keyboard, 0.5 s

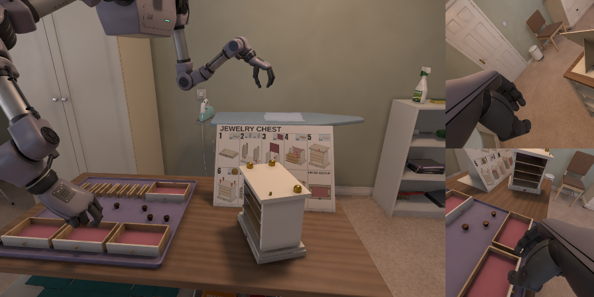R -373 396 564, -14 92 36, 97 20 -14, 32, tips 15 23 124, 23 70 126, 5 71 125, -11 40 66, -27 37 59. L 198 138 1252, 12 99 3, -92 10 38, 25, tips 15 -27 124, 22 -67 125, 5 -66 125, -13 -67 122, -32 -68 110. Base. Camera 1329, -1 35 94, 100 2 0

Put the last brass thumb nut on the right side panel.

R> a95 f34 w14 k9 q14 l11
